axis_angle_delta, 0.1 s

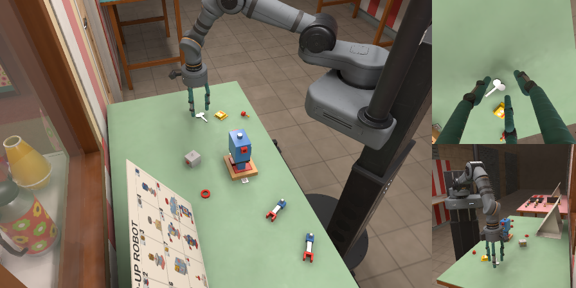R 593 236 33, 0 0 -100, 99 -17 0, 64. Base. Camera -224 930 881, 51 -49 -71, -72 -70 -3

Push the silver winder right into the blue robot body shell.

position: 0.0 0.0 -1.2
base: 0.0 0.0 0.0
